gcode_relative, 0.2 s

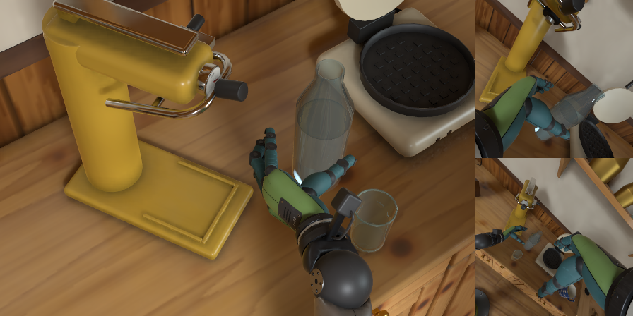R 462 0 505, 0 0 -100, 93 36 0, 96, tips 15 -12 123, 21 106 124, 4 106 125, -13 107 122, -28 104 102. L 639 177 165, 68 -69 -25, -71 -71 1, 96, tips 15 12 123, 21 -106 124, 4 -106 125, -13 -107 122, -28 -104 102. Camera 99 510 1042, 53 -22 -82, -40 -92 -1

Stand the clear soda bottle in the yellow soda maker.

T2 G91 G1 X22.2 Y-22.2 Z-6.3 A0.0 B-0.2 C0.0 S96.0
